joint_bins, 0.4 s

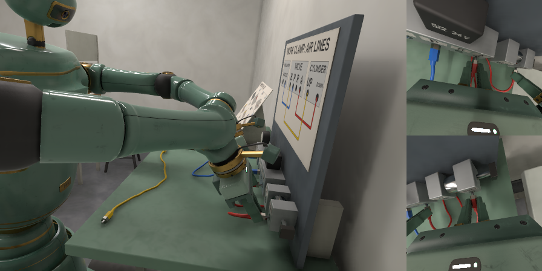R joints 111 40 -104 91 -126 66 -131, 681 -207 69, 52 9 -85, -11 -98 -18, 14. L joints 104 3 -96 61 -120 62 -134, 697 -63 69, 47 -32 -82, -11 -95 31, 14. Torso joints 210. Base. Camera 557 -655 368, 0 95 -30, 100 2 7

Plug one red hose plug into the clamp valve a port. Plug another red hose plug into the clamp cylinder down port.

125 122 130 112 135 125 118 0 125 118 131 103 137 126 110 0 128 128 128 128
